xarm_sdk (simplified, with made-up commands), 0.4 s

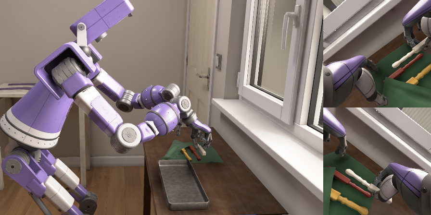R 606 -91 67, 1 1 -100, 100 8 1, 12, tips 15 33 124, 23 61 125, 6 60 125, -10 43 55. L 584 80 67, -7 1 -100, -100 0 7, 80, tips 15 1 124, 23 -94 126, 7 -94 125, -10 -41 66. Base. Camera 270 -1420 584, 12 96 -25, 99 -11 3
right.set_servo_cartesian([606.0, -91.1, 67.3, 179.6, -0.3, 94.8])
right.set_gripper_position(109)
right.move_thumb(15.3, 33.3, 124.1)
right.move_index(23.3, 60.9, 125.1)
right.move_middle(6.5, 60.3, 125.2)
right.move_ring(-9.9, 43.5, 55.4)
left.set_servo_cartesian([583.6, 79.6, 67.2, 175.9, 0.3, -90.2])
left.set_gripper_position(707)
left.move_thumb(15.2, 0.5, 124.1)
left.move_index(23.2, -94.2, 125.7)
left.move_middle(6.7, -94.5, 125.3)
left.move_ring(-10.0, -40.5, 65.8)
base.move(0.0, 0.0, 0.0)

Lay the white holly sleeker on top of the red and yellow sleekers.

right.set_servo_cartesian([583.0, -183.8, 70.4, 179.9, -0.1, 91.2])
right.set_gripper_position(0)
right.move_thumb(16.1, 46.5, 119.8)
right.move_index(22.3, 54.1, 123.0)
right.move_middle(5.6, 53.6, 122.8)
right.move_ring(-9.9, 43.7, 55.4)
left.set_servo_cartesian([572.8, 12.7, 55.9, 179.9, 0.0, -90.2])
left.set_gripper_position(706)
left.move_thumb(15.2, 0.9, 124.5)
left.move_index(23.2, -94.4, 125.7)
left.move_middle(6.7, -94.7, 125.3)
left.move_ring(-10.0, -40.2, 65.6)
